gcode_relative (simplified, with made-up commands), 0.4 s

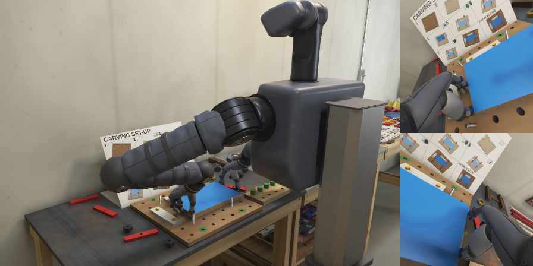R 466 -95 23, 1 7 -100, 100 1 1, 77, tips 8 3 124, 20 96 125, 6 95 125, -10 41 65, -21 39 58. L 394 173 22, 2 -5 -100, -97 -26 -1, 34, tips 15 -22 124, 24 -71 125, 6 -71 126, -10 -40 66, -21 -39 60. Base. Camera -557 763 628, 79 -55 -26, -57 -82 0

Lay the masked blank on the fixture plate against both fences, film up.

T1 G91 G1 X3.0 Y0.3 Z-6.3 A0.0 B0.0 C0.0 S80.4
T2 G91 G1 X2.5 Y0.2 Z-5.6 A0.0 B0.2 C0.0 S32.2
T2 M100 (thumb) -1.2 0.1 -0.7
